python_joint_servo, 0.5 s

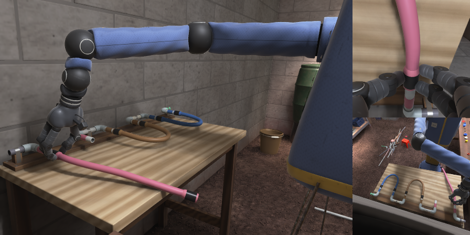R joints 91 -15 -97 67 -73 -16 71, 804 413 70, 35 13 -93, -19 98 6, 18, tips 0 -21 176, 15 21 177, -15 17 178. Torso joints 625. Base. Camera -27 760 395, 65 -72 -24, -74 -67 4
arm.servo_j([1.593, -0.268, -1.699, 1.169, -1.276, -0.271, 1.246])
arm.gripper.move(0.018)
arm.move_thumb(0.000, -0.021, 0.176)
arm.move_index(0.015, 0.021, 0.177)
arm.move_middle(-0.015, 0.017, 0.178)
torso.move(0.625)
base.move(0.000, 0.000, 0.000)

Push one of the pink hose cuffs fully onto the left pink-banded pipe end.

arm.servo_j([1.593, -0.276, -1.701, 1.128, -1.267, -0.261, 1.215])
arm.gripper.move(0.003)
arm.move_thumb(0.000, 0.002, 0.165)
arm.move_index(0.015, 0.002, 0.169)
arm.move_middle(-0.015, -0.001, 0.170)
